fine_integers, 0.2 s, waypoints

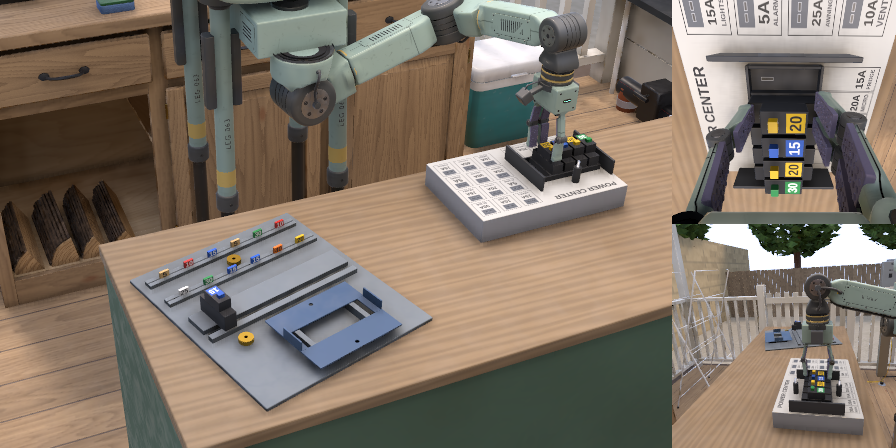R 565 397 975, 0 1 -100, -100 -1 0, 57. Base. Camera 2031 -745 2005, -75 34 -56, 41 91 2
56519,39719,97451,-22184,22070,84,5737,0,0,0

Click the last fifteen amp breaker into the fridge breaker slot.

56510,39720,97683,-22203,22085,50,5739,-5,9,0
